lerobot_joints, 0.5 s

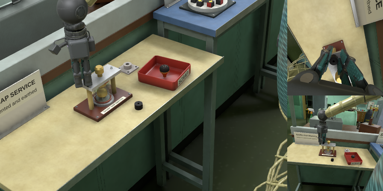R joints 113 3 55 87 119 60 29, 744 168 132, 0 1 -100, 64 -77 -1, 25. Torso joints 679. Base. Camera 11 1174 918, 38 -72 -58, -90 -43 -6
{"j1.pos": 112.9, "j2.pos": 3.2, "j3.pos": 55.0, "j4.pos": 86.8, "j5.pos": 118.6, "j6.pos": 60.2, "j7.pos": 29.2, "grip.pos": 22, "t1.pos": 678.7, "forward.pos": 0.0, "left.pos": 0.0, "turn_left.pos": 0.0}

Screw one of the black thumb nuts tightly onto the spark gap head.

{"j1.pos": 118.8, "j2.pos": -0.1, "j3.pos": 46.4, "j4.pos": 87.8, "j5.pos": 128.3, "j6.pos": 53.4, "j7.pos": 80.5, "grip.pos": 0, "t1.pos": 677.5, "forward.pos": 0.2, "left.pos": 0.0, "turn_left.pos": 0.0}
